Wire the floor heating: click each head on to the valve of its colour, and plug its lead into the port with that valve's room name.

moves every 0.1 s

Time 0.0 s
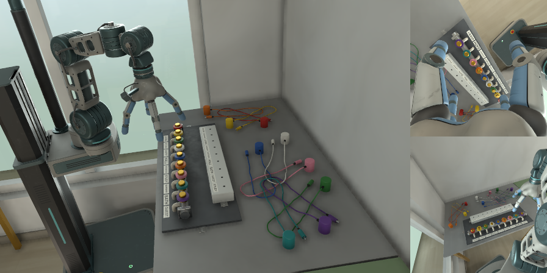C531 R448625477500600500469500595160t500407658i593500658m500593658r407500658e386569513

hold
R500497500
R500491500e500491500
R500485500e500483500
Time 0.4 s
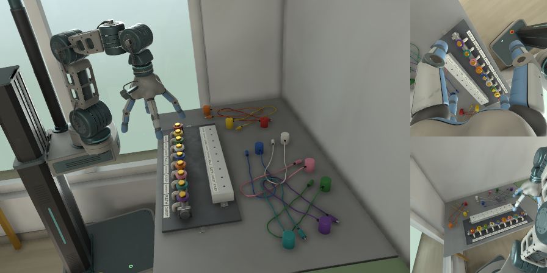C531 R448622477500600500469500595160t500407658i593500658m500593658r407500658e386568513

R500484500e500482500
R500489500e500489500
hold
hold
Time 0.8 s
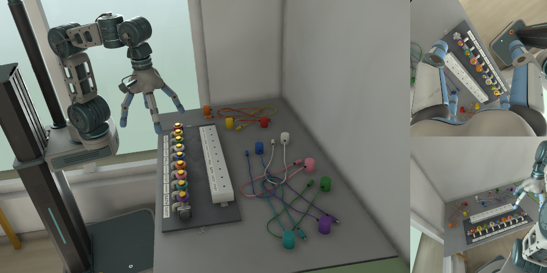C531 R448618477500600500469500595160t500407658i593500658m500593658r407500658e386562513

hold
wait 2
B500500496
B500500488
B500500478
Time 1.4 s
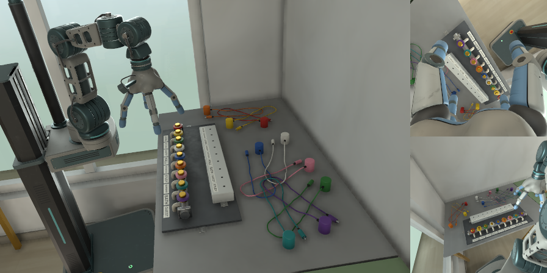C531 R447618476500600500470500596160t500407658i593500658m500593658r407500658e385562512

B500500470
R499501499 B500500463
B500500455
B500500448
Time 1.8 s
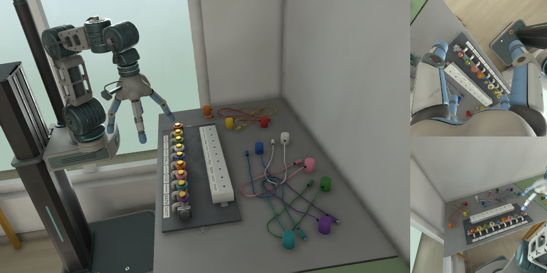C531 R439619465500600500481500598160t500407658i593500658m500593658r407500658e382562508

B500500442
B500500437
B500500431
B500500427
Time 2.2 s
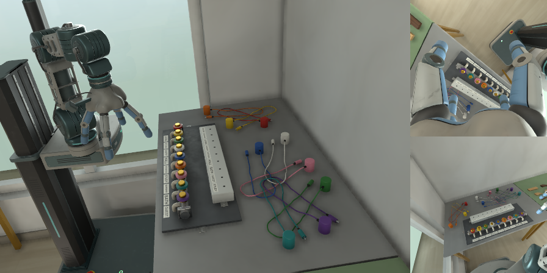C531 R422619449500600500500500600160t500407658i593500658m500593658r407500658e374562502

R499499500 B500500423
B500500421
B500500419
B500500418
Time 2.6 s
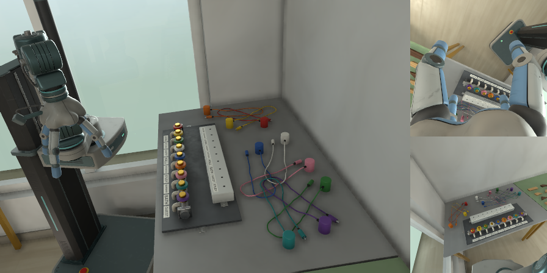C531 R398618433500600500524500597160t500407658i593500658m500593658r407500658e363562496

R500500500 B500500417
B500500418
B500500420
B500500423
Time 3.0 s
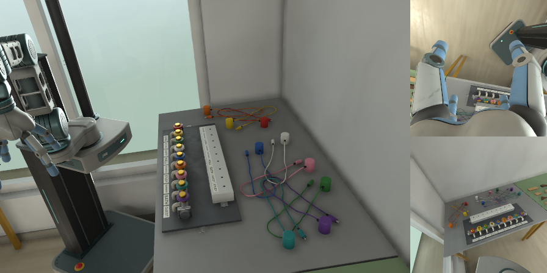C531 R369619424500600500547500588160t500407658i593500658m500593658r407500658e351562493

B500500426
B500500431
B500500436
R501500500 B500500442
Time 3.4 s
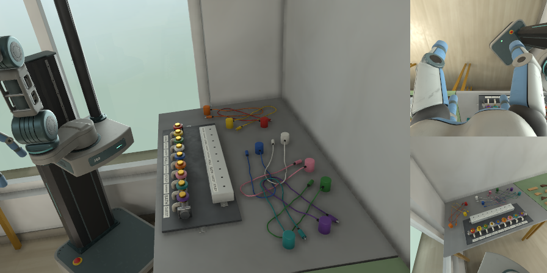C531 R343619421500600500564500576160t500407658i593500658m500593658r407500658e340562493

B500500448
B500500455
B500500463
B500500471
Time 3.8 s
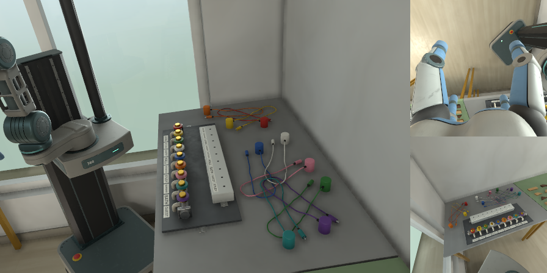C531 R326619423500600500575500567160t500407658i593500658m500593658r407500658e333562494

R501499500 B500500479
B500500487
B501500495
R501500500 B508500500
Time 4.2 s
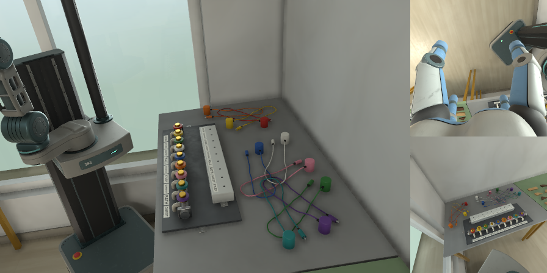C531 R320619424500600500578500563160t500407658i593500658m500593658r407500658e331562494

R501500499 B521500501
B535500500
B547500500
B555500500
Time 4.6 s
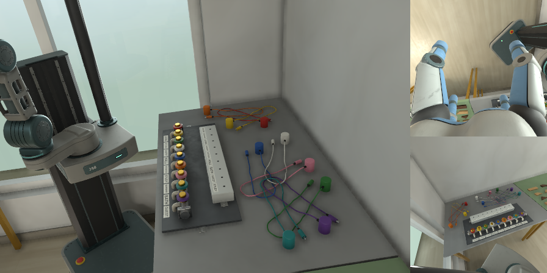C531 R329619413500600500577500563160t500407658i593500658m500593658r407500658e340562484

B559500499
B559500499
B557500499
B551500499
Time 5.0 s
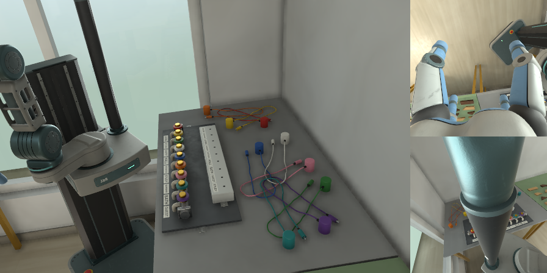C531 R345619393500600500578500563160t500407658i593500658m500593658r407500658e356562464

B541500499
B528500499
B515500499
B504500502
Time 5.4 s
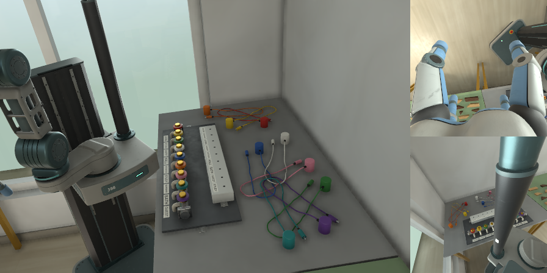C531 R354619382500600500578500563160t500407658i593500658m500593658r407500658e364562453

B500500510
B501500520
B503500530
R502500499 B504500539
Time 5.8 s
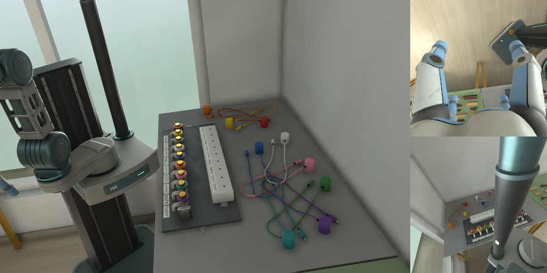C531 R360619381500600500574500567160t500407658i593500658m500593658r407500658e367562452

B504500547
B505500554
R501499500 B506500561
B507500567
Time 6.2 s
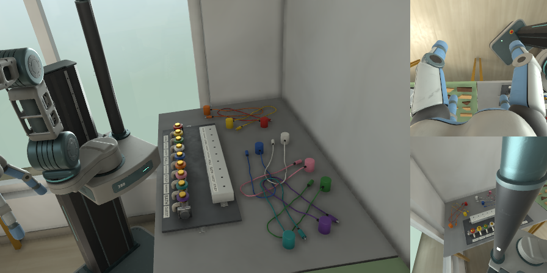C531 R381619378500600500563500578160t500407658i593500658m500593658r407500658e377562450

B507500572
B507500576
B508501579
R501500500 B508501581
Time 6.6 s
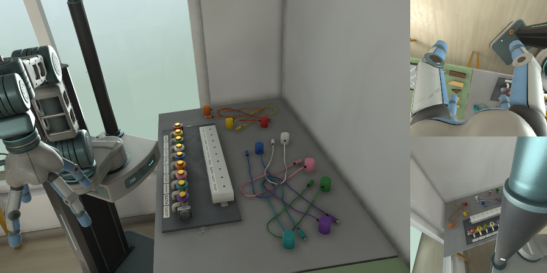C531 R412618380500600500544500590160t500407658i593500658m500593658r407500658e391562448

B508501582
R500500501 B508501581
B508501579
B508501576
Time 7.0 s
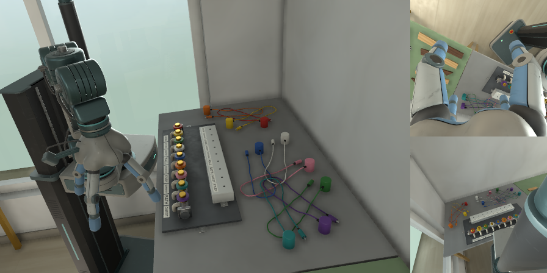C531 R443619389500600500520500598160t500407658i593500658m500593658r407500658e407562451

B507501572
B506500567
B506500561
B506500554
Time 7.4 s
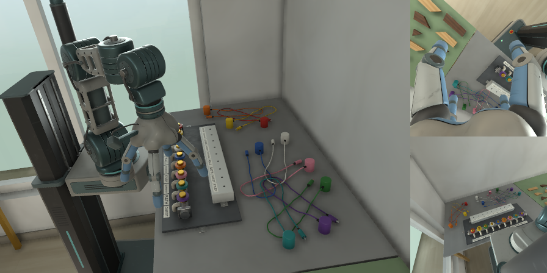C531 R467618403500600500500500600160t500407658i593500658m500593658r407500658e419562456

B505500547
R499500499 B503500538
B502500529
B502500520
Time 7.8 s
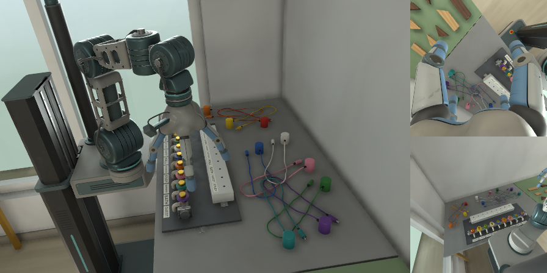C531 R480618413500600500488500599160t500407658i593500658m500593658r407500658e425562459

B502500511
hold
R499500499
hold
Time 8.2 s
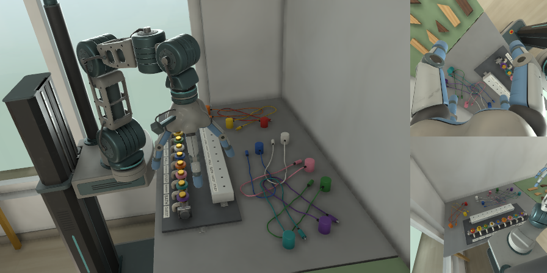C531 R482618415500600500486500599160t500407658i593500658m500593658r407500658e426562460

hold
hold
R501502508t500506500i494500500m500494500r506500500
R503504518500501500500t500512500i488500500m500488500r512500500
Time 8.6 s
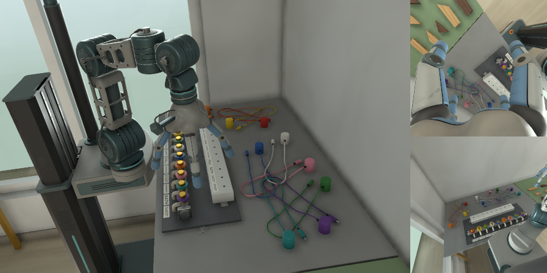C531 R482619416500600500486500599160t500408658i592500658m500592658r408500658e426562461

R507508533t500511500
R509511546500502500500t500511499i489500499m500489499r511500499
R511514556500503500500t500511500i489500500m500489500r511500500
R511515561500503500500t500511500i489500500m500489500r511500500
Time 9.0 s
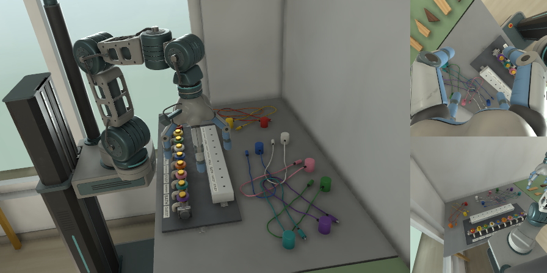C531 R485623434500600500489500599134t500424657i577500658m500577658r423500658e421563468

R512516562500502500500t500512500i488500500m500488500r512500500
R512516562500502500500t500511500i489500500m500489500r511500500
R512516563501503501500t500512500i489500500m500489500r511500500
R512515563501503501500t500512500i489500500m500489500r511500500
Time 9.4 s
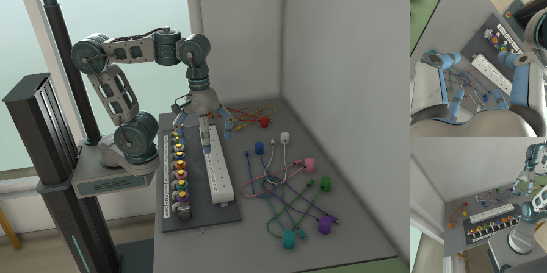C531 R489630460500600499493501600107t500438658i564500658m500564658r436500658e418565474

R512515563501502500500t500512500i489500500m500489500r511500500
R512516563501502500500t500512500i488500500m500488500r512500500
R512516563501503500500t500512500i488500500m500488500r512500500
R513516563501503500500t500512500i488500500m500488500r512500500
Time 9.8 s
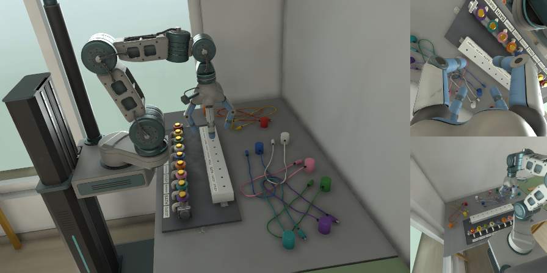C531 R493637487500600499497501600078t500454658i551500658m500551658r449500658e422566477

R513516563501502500500t500505500i488500500m500487500r513500500
R513515563501502500500t500506500i489500500m500493500r507500500
R512515563501503500500i494500500m500494500r506500500
R512516563501503499500t500504499i495500498m500494498r506500498
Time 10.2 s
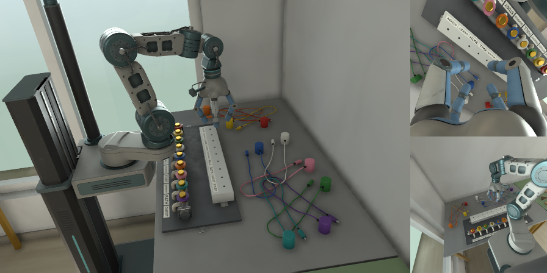C531 R498644514499600499501501600059t500462658i538500658m500540658r460500658e434564485

R513516563501502499500t500512496i482500494m500480494r520500494
R513515563501502500500t500501500i499500500m500498500r502500500
R513516564501503500500t500497501
R513516564501503500500t500494502
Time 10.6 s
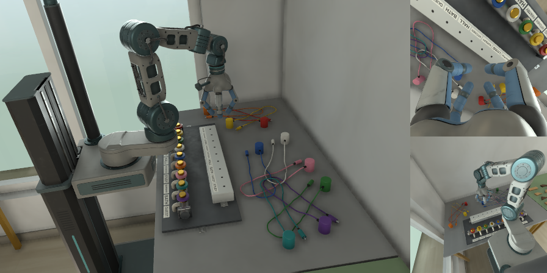C531 R502650540500600499505501600047t500466657i532500656m500532656r468500656e447562500

R513516563501503499500
R513516563501502499500
R513518562501502500500m500501500r499500500
R513521561501502500500
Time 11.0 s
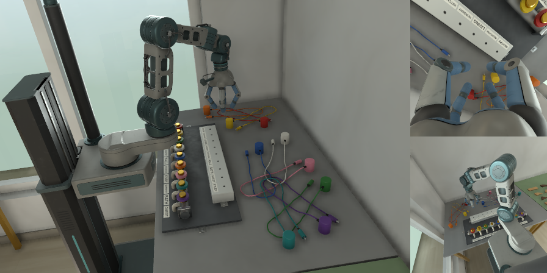C531 R506657567499600499508501600053t500464657i536500657m500536657r464500657e459565521

R513527558501502499500
R512532553
R510535542
R508534531
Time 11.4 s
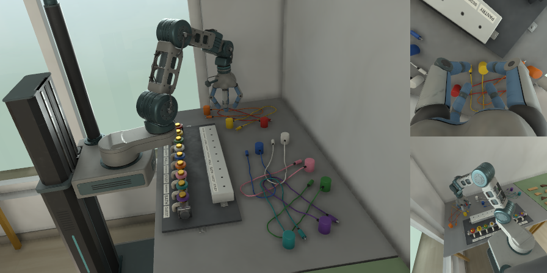C531 R510670589500600499510501599054t500464657i536500657m500536657r464500657e468573541

R505526518
R503518508
R502509502
hold
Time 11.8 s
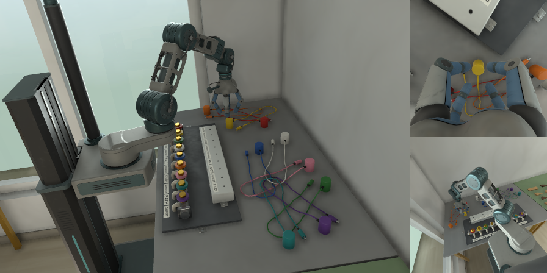C531 R511678594500600499510501599054t500464657i536500657m500536657r464500657e471577547

hold
hold
R501504500
R502509500
R503516500
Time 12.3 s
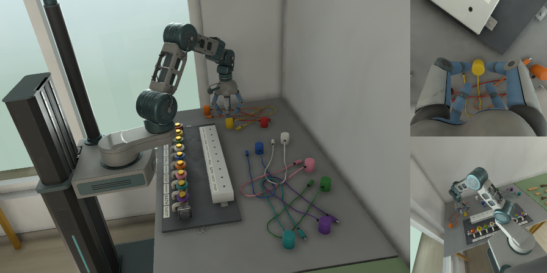C531 R511680594500600500510500599054t500464657i536500657m500536657r464500657e472577547

R503521501
R502523501
R500522501501500500500
R500517500
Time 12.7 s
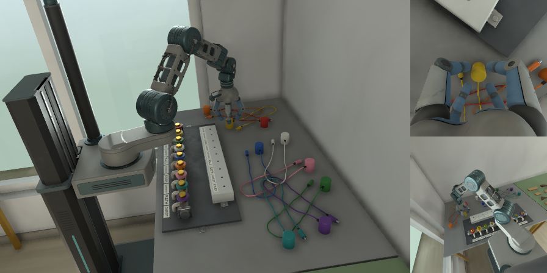C531 R512690595500600500510500599054t500464657i536500657m500536657r464500657e475581550

R500511499
R500505499
hold
hold
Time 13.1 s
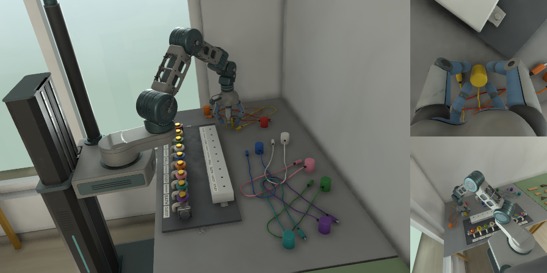C531 R512693595500600500510500599054t500464657i536500657m500536657r464500657e476582551

hold
Rt500505500i495500500m500495500r505500500
hold
Rt500505500i495500500m500495500r505500500
Rt500505500i495500500m500495500r505500500
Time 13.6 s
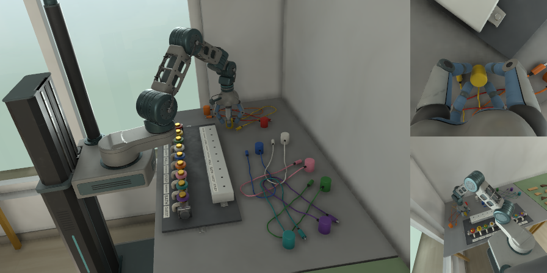C531 R512693595500600500510500599045t500468657i532500657m500532657r468500657e476582551

Rt500505500i495500500m500495500r505500500
Rt500505500i495500500m500495500r505500500
Rt500505500i495500500m500495500r505500500
Rt500505500i495500500m500495500r505500500
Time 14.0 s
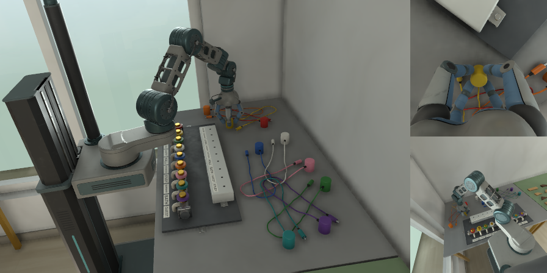C531 R512693595500600500510500599033t500474658i526500658m500526657r474500657e476582551

Rt500501500i499500500m500495500r505500500
Rt500507497i490500496m500490496r509500496
Rt500520490i471500484m500471484r528500484
Rt500526485i463500476m500464476r536500476
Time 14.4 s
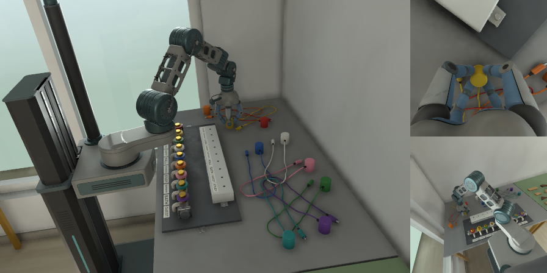C531 R512693595500600500510500599029t500476657i525500657m500524658r476500657e476582551

Rt500524486i464500477m500465477r534500478
hold
hold
hold
R500498500
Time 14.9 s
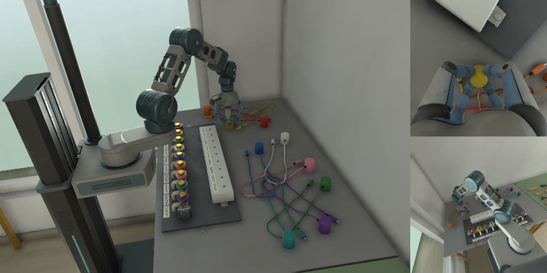C531 R512693595500600500510500599028t500477656i524500657m500524657r477500657e476582551

R500494500
R500486500
R498474499
R494462497500502500500
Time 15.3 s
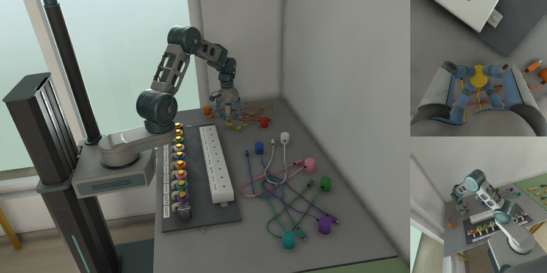C531 R512687595500600501510499599028t500477656i524500657m500524657r477500657e474580549

R487452494500503500500
R480448490500504500500t500526485i461500473m500461473r538500474
R473449486499505501500t500529482i457500468m500457468r541500469
R466456482499508501500t500532480i454500464m500454464r545500465
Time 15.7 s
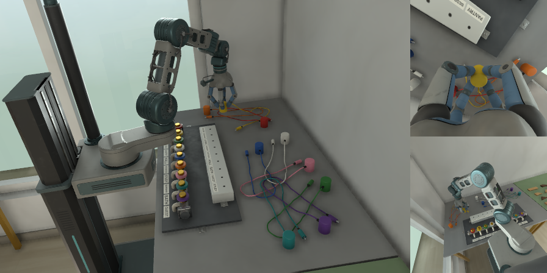C531 R504666590500600501516499599028t500477656i524500657m500523657r477500657e464570539

R460466480500511501500m500454463
R454478476500514501500t500531480
R449489474499516501500
R445496473499518501500e470493461
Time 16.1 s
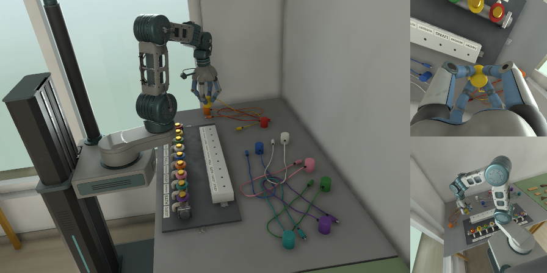C531 R486656580500600501534499594027t500477656i524500657m500523657r477500657e450563523

R444499472499519501500
R445503471500518501500
R447509473500516501500
R455516477499512501500e493506469
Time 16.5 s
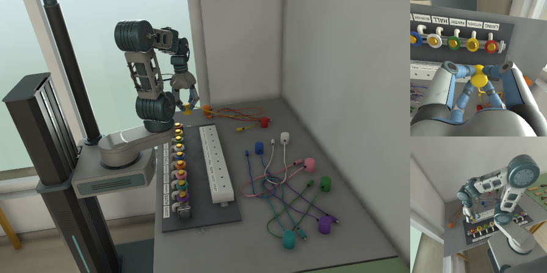C531 R463657568501600501557498582027t500477656i524500657m500523657r477500657e439564505

R466522483499508501500e508502482
R478523489e515498494
R488518494e513496503
R495511497e508497505
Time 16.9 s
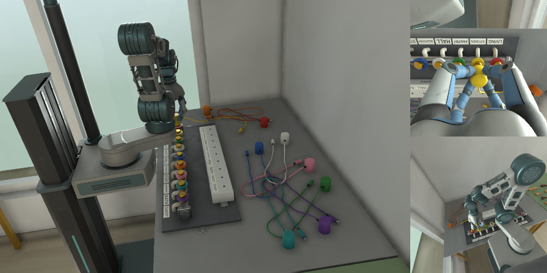C531 R453666563501600500563499578027t500477656i524500657m500523657r477500657e443564501

R499505499
Rt500529482i456500467m501456466r542500468
Rt500524487i462500475m501462474r536500476
Rt500522489i465500478m501465477r533500479
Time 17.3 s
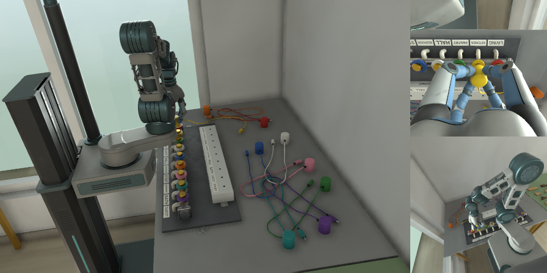C531 R452667563500600500563500578028t500477656i524500657m500523657r477500657e444563502

R501502500m501465477
R501507500t500522488m501465477
R502511499
R502514500
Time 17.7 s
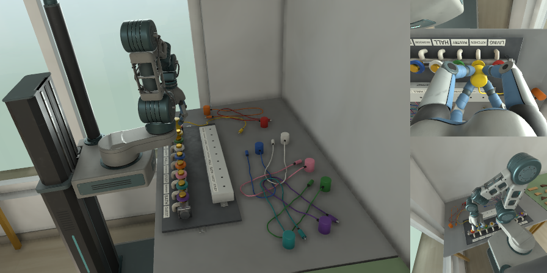C531 R453670563500600500563500578028t500477657i524500657m500523657r477500657e444563504

R501515499t500524487i463500476m501463475r536500476
R500514499m501463474
R500513499t500527484i459500471m501459470r540500472
R500512500t500530482i455500466m501456465r543500467
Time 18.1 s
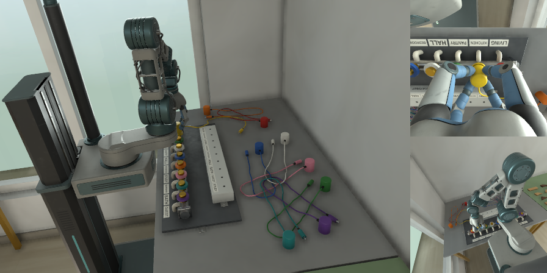C531 R453675562500600501563499578027t500477656i524500657m500523657r477500657e446562509

R500513500t500528483i459500471m500460471r540500471
R500516500t500530481i456500467m500456467r543500467
R500516500t500532480i454500465m500455465r545500465
hold
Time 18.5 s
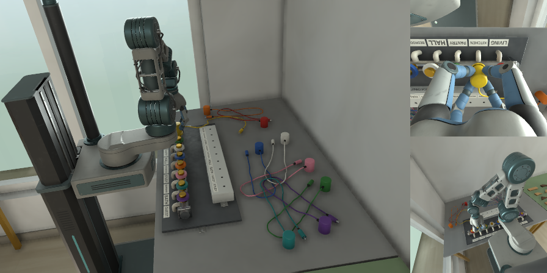C531 R453676562500600501563499578027t500477656i523500656m500523656r477500656e447562509

hold
R501501502500500500500
hold
hold
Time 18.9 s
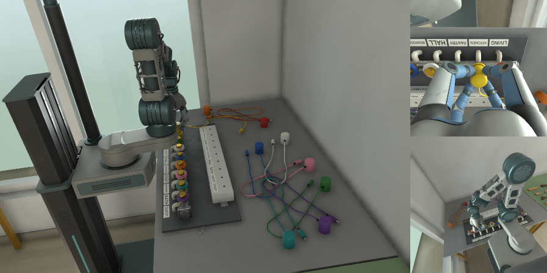C531 R453675562500600501563499578027t500477656i523500657m500523656r477500656e447562508

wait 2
R501501501
R500500501
R500499500t500530481i456500467m500457467r543500468
Rt500516492i476500487m500476487r523500487
Rt500499500i501500500m500501500r499500500
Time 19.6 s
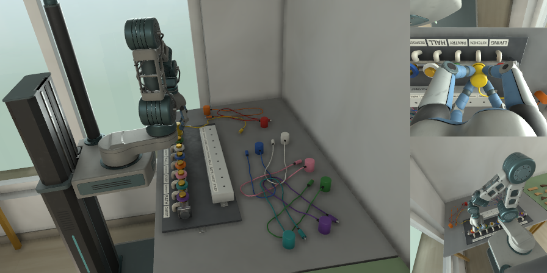C531 R453675562500600501563499578029t500476656i525500657m500524657r476500656e447562508

Rt500498500i502500500m500502500r498500500
Rt500496500i504500500m500504500r496500500
Rt500490500i510500500m500510500r490500500
Rt500488500i511500500m500511500r488500500
Rt500492501i508500501m500508501r492500501
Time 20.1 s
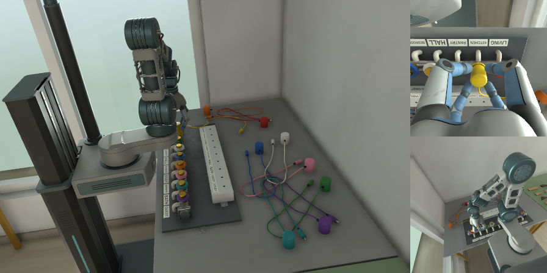C531 R453675562500600501563499578048t500466656i533500657m500533657r467500657e447562508

Rt500498501i503500500
R500497500m500501500
R501491501
R503481506e503499492
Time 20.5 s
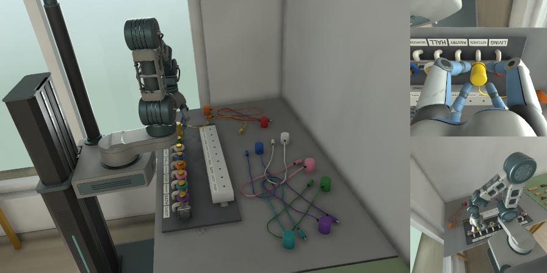C531 R453673562500600501563499578053t500464657i536500657m500536657r464500658e447562506

R506472513e504499494
R512470525
R518474540499501500500
R523484552499502500500
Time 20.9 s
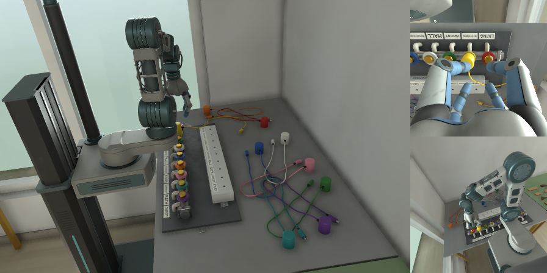C531 R458662573500600501563499578053t500464657i536500657m500536657r464500658e448562510

R527494558
R529499561500502500500
R529501563500502500500
R529503563
